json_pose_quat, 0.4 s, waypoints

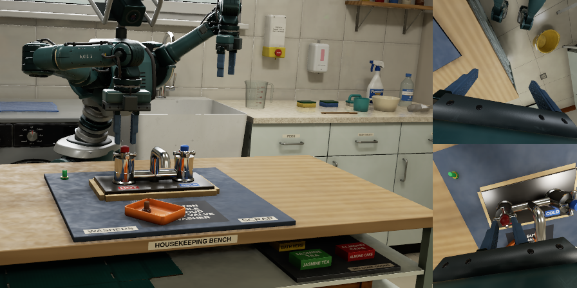R 348 -599 145, -1 0 -100, 77 64 0, 28. L 417 -9 277, 0 0 -100, 0 100 0, 110. Base. Camera 1015 -1974 458, -29 93 -20, 95 31 6
{"right": {"position": [0.348, -0.599, 0.145], "rotation": [0.003, -0.424, -0.906, 0.001], "gripper": 0.028}, "left": {"position": [0.417, -0.009, 0.277], "rotation": [0.001, -0.001, 1.000, 0.000], "gripper": 0.110}, "base": [0.000, 0.000, 0.000]}

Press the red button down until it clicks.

{"right": {"rotation": [0.005, -0.426, -0.905, 0.002], "gripper": 0.000}}
